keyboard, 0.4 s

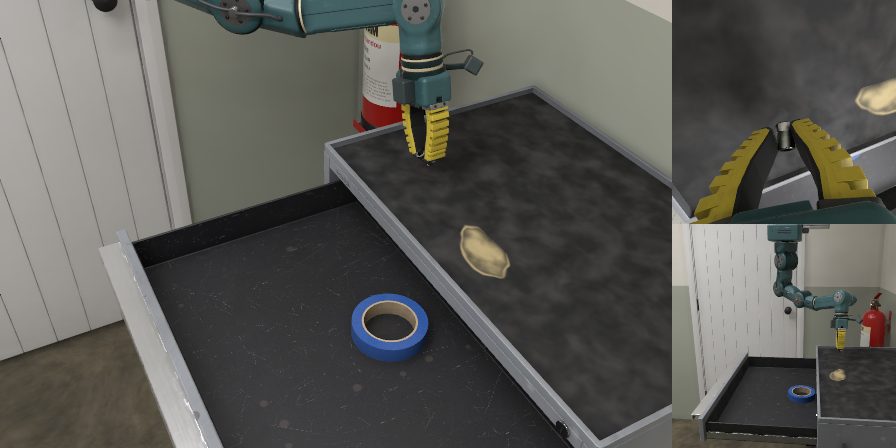R 148 654 969, 11 96 -24, 48 -26 -84, 16. Base. Camera 812, 0 64 77, 100 0 0

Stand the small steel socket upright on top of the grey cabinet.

> d8 f1 w7 k11 q17 j22 x5
